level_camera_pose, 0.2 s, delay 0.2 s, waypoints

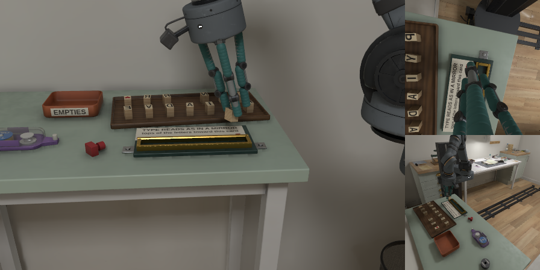R 68 265 688, 27 96 3, 83 -22 -52, 29. Camera 342, 1 43 90, 100 -2 0
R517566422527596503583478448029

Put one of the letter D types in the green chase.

R521570415537593504555481419026
